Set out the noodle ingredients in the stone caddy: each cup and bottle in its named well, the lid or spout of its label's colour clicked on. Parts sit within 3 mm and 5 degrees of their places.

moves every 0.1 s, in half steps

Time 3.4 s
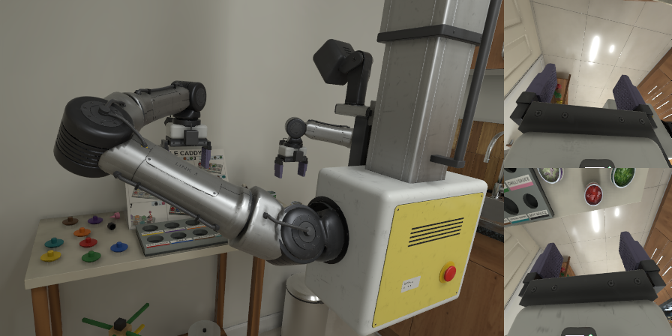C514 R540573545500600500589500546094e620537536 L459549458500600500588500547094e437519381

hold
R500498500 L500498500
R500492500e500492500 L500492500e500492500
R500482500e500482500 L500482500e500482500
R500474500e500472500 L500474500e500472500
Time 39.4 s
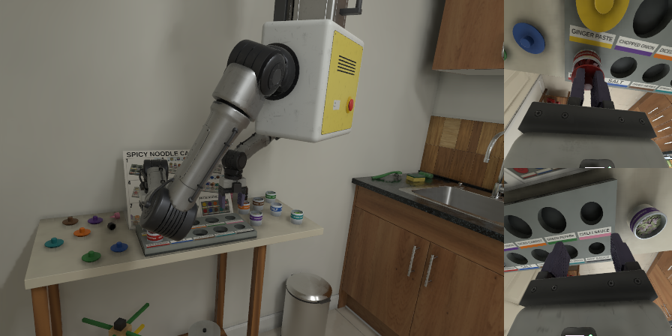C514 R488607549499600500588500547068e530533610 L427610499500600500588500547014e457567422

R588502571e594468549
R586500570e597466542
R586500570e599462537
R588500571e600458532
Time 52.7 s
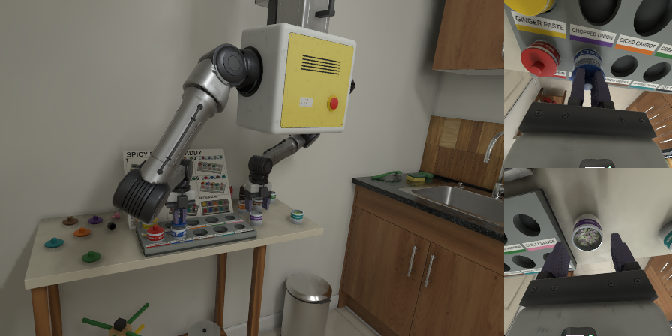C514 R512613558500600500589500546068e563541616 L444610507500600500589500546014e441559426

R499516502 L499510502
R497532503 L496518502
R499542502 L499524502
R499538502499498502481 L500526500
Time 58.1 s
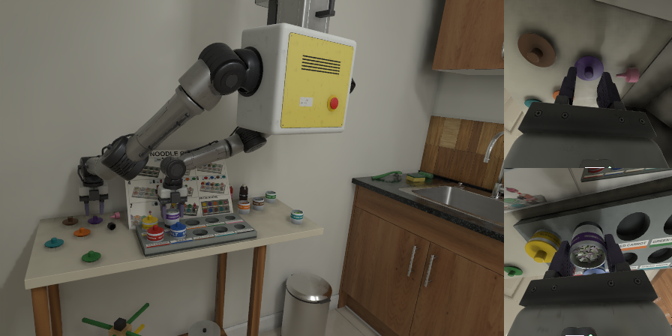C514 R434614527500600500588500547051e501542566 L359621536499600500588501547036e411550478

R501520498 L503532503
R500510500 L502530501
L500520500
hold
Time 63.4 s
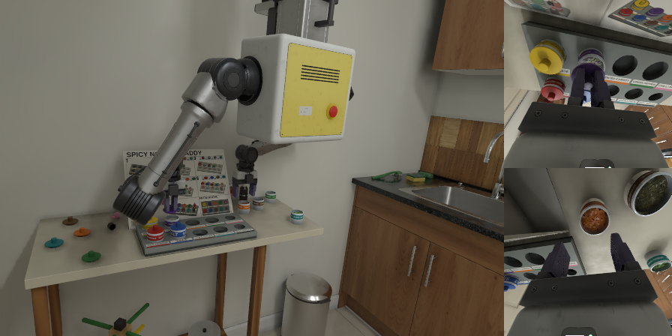C514 R498608582500600500588500547068e563535624 L433608527500600501588500547014e433569445

R502542530 L506512499500502500500
R494534508
R497514500 L498500499
hold
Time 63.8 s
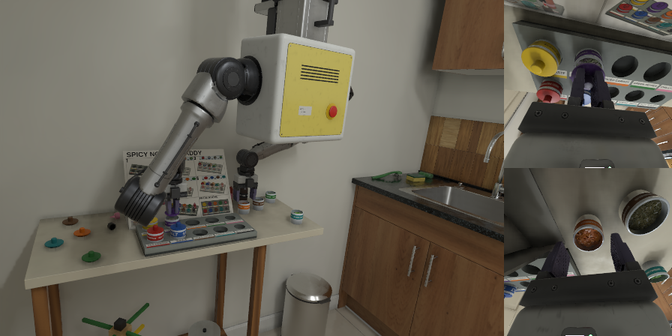C514 R498614586500600500588500547068e565537623 L434610526500600501589500546014e434569445

hold
R499506502 L498510499
R497512503500502500500 L500520500
R500522503 L503526500
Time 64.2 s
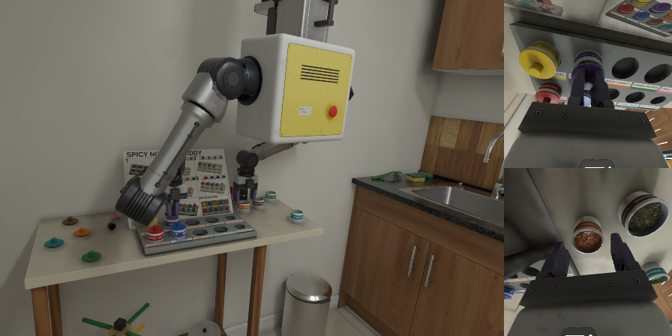C514 R499615587500600500589500547068e565537623 L434612527500600500589500546014e434570445

R500528500 L500526500
R500532500 L500526500
R498530499500500500480 L498524499
R500522500 L500526500
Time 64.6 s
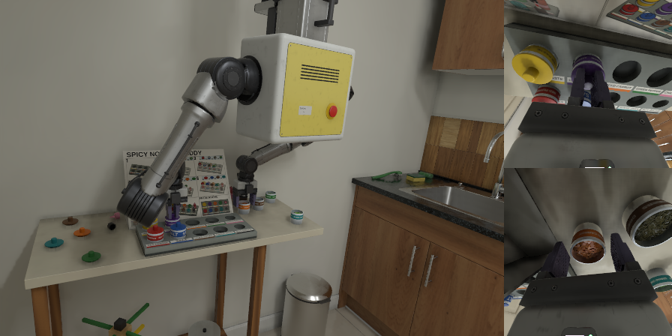C514 R498620587500600500589500546068e564540621 L434614527500600501589500546014e435570445

R502512501 L498524499
R503504503 L500514500
R502500501 L500502500
L500494500
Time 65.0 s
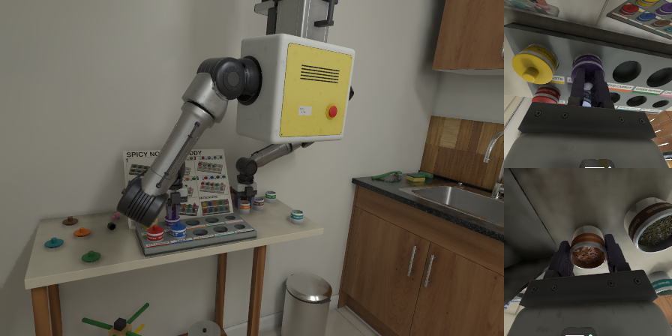C514 R498623587500600500589500546052e564541620 L434614527500600500589500546014e435570445

L500488500
R500500500499500502496
hold
R502500501500500500500 L500498500
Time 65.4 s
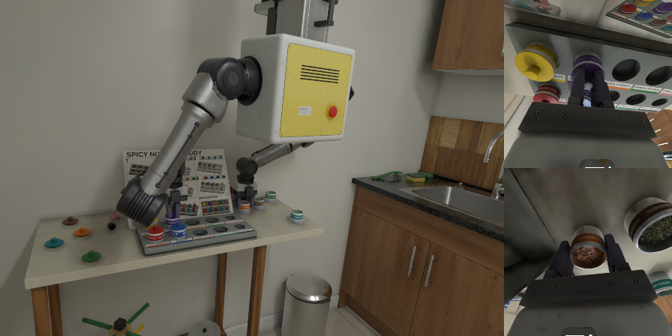C514 R498623587500600500589500546052e564541620 L434613527500600500589500546014e435570445

hold
hold
hold
hold
R498468499e498482512 L500506500
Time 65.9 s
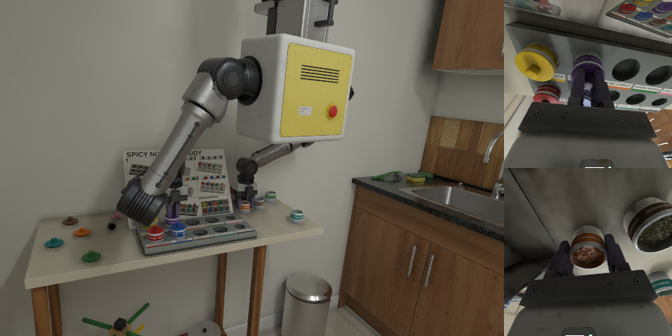C514 R499623587500600500589500546052e564541620 L434613527500600501589500546014e435570445

R500436497e504466521 L500512500500500500522
R502408494e508458525 L499512502
R505406481e506462521
R487434453e475486505 L500502500
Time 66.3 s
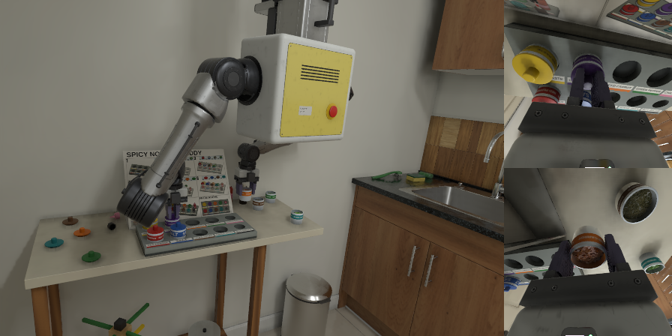C514 R499605584500600500589500546052e565534625 L434614527500600500589500546020e435570445

R463472428
R437496415
R425500418500498500500 L494498498
R417500425e398526458 L484474497
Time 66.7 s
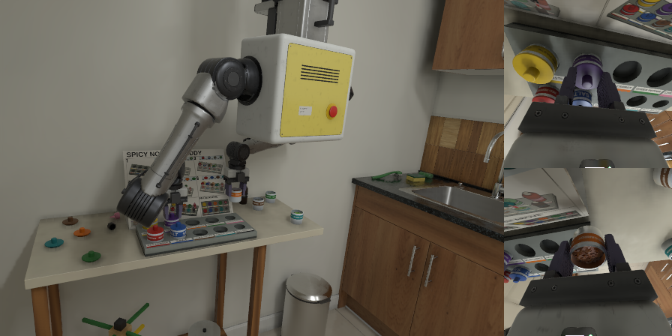C514 R487603567500600500588500547052e551539619 L434614527500600500589500546036e435570445

R416500426e400520452 L467448493
R413498426e404518447 L433446484
R416498426e409518441 L402464477
R416500426e412514436 L388484473
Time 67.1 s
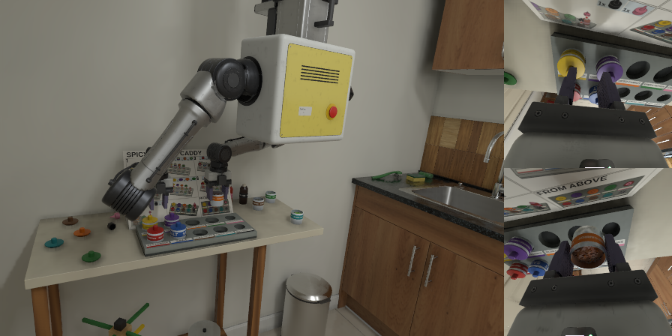C514 R469603552500600500588500547052e531543609 L419605523500600500589500546036e428565442

R417502427e416510432 L384494475
R420514430e423512424 L384498475499498502500
R427528435e434516423 L385500473
R447544451e456518433 L385500473
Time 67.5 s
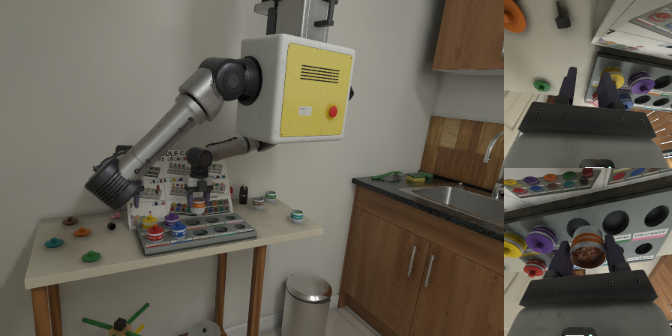C514 R453607538500600500588500547052e515545593 L395604517500600500588500547036e419557439

R470552473 L385500473
R491538492 L385504476
L388512476
L394532478
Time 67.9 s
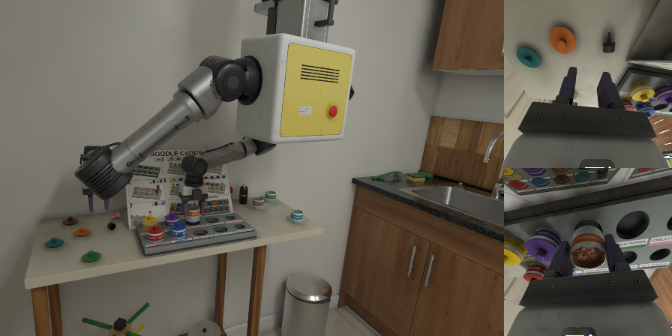C514 R451613536500600500588500547052e512548587 L371606512500600500588500547036e413552441

L407552481
L440568488
L469568493
L491546498
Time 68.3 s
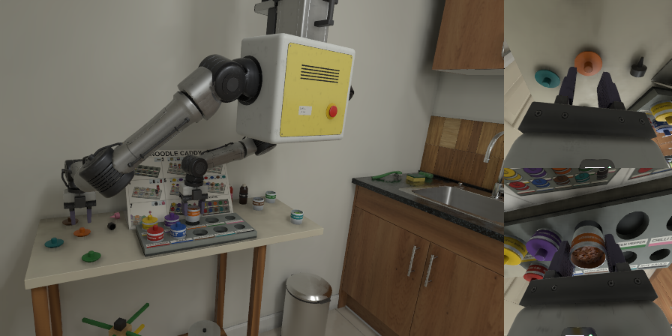C514 R451613536500600500588500547052e512548587 L360617509500600500588500547036e411553448

L500518500
L500502500
hold
R500502500 L502502501
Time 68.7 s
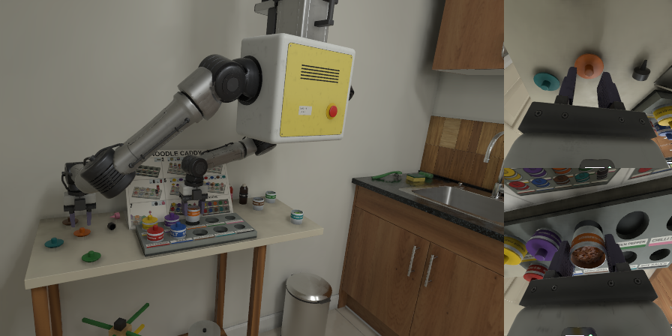C514 R451613536500600500588500547052e512548587 L360620509500600500588500547036e412554449

R499512502 L500512503
R499522502 L500524503
R500530500 L502532501
R500532500 L502532501498502499472
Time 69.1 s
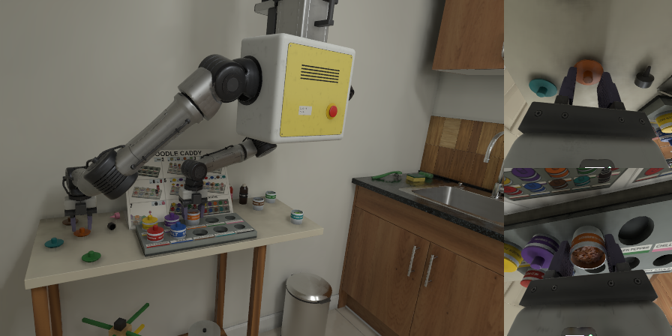C514 R451617536500600500588500547052e513550585 L360624510500600500588500547036e413555451

R500526500 L500522500
R500516500500500500510 L499512502500500500500
R500508500
hold
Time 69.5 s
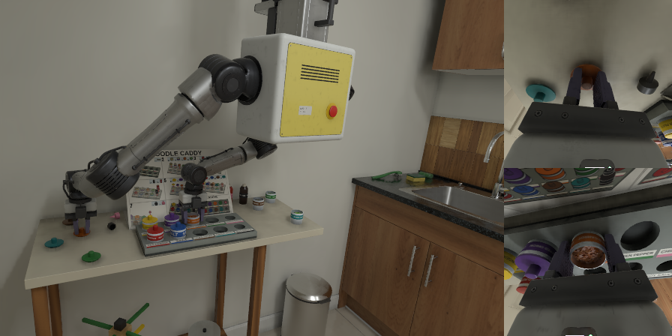C514 R451621536500600500588500547052e513551584 L360627510500600500588500547018e413556453

hold
hold
hold
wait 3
R500468500 L504468498
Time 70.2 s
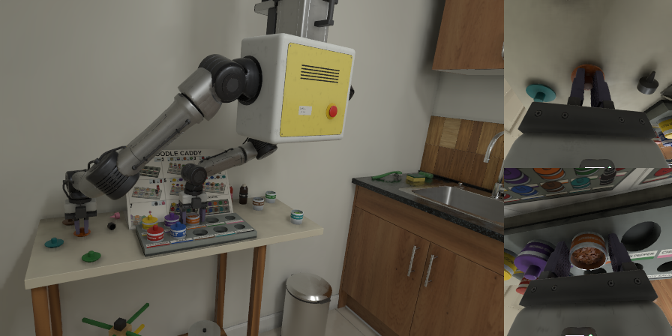C514 R451621536500600500588500547062e513551584 L360627510500600500588500547014e413556453

R503436503500500500506e494474529 L510434500
R519426518e506468549 L525408507
R541442538 L547408515501500498500
R569468558 L578424522
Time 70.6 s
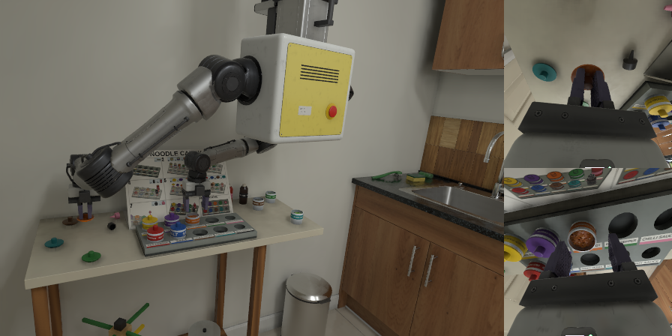C514 R453610538499600500588500547062e515546593 L363613510499600499588501547014e412552445

R581490569 L598450526
R589502575e581490574 L608474529
R587502576e584484571 L613490533
R587500576e588482564 L616498535
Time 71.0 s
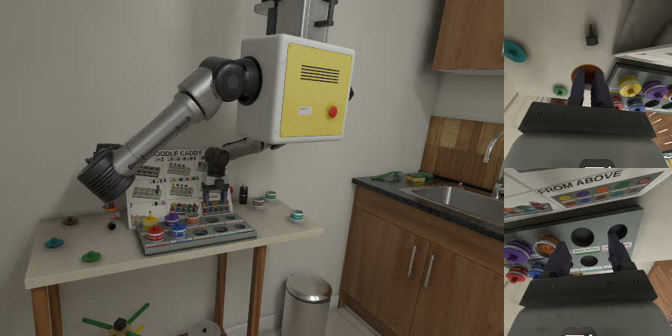C514 R471607554500600500588500547063e531544608 L386603517500600500588500547014e415554441

R587500574e593480557 L616500532
R587500574 L614500531
R585500577 L613500533
R583500578 L613500533
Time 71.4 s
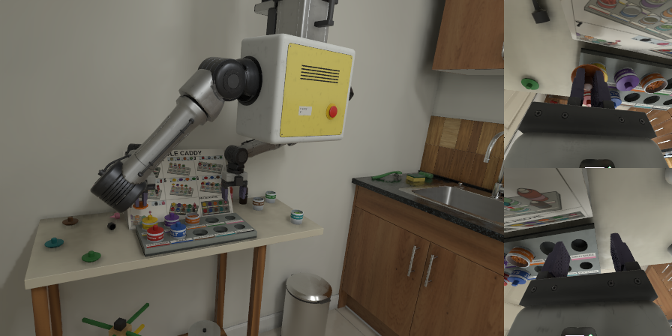C514 R489607570500600500588500547068e551540619 L409603524500600500588500547014e422561443

R581500578e595464536 L613500533
R578500582e593458532 L612500530
R574500586e591458525 L611500531
R570502591e589458518 L611504531
